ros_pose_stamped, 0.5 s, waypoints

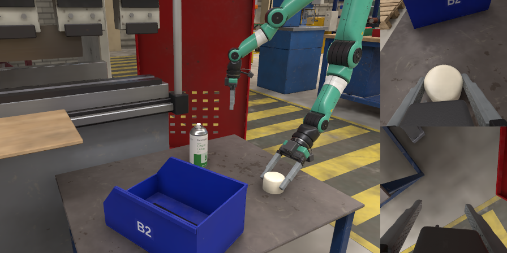R 400 -154 678, 0 0 -100, 0 -100 0, 80. L 228 443 614, 53 56 -64, 73 -68 0, 65. Base. Camera 319 1323 1115, 18 -92 -35, -98 -19 0
right_pose: {position: {x: 0.4001, y: -0.1543, z: 0.6781}, orientation: {x: 1.000, y: 0.000, z: 0.000, w: 0.000}}
right_gripper: {position: 0.0800}
left_pose: {position: {x: 0.2277, y: 0.4432, z: 0.6143}, orientation: {x: -0.831, y: -0.360, z: -0.390, w: 0.169}}
left_gripper: {position: 0.0646}
base: {forward: 0.0000, left: 0.0000, turn_left: 0.000}

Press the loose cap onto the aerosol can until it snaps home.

right_pose: {position: {x: 0.4000, y: -0.1543, z: 0.6780}, orientation: {x: 1.000, y: 0.000, z: 0.000, w: 0.000}}
left_pose: {position: {x: 0.2400, y: 0.4378, z: 0.6500}, orientation: {x: -0.837, y: -0.344, z: -0.393, w: 0.161}}
left_gripper: {position: 0.0547}
